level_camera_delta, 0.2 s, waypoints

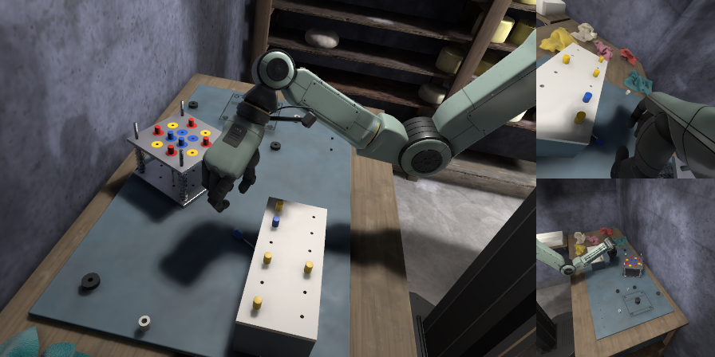R -10 511 512, -1 100 0, -55 -1 -83, 23, tips 22 26 129, 22 85 131, 8 52 90, -14 49 79. Base. Camera 1493, 8 66 75, 99 -12 0

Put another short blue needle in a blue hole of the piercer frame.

R510527484500489499491t501506500i501495500m500500500r500500500 B500500500
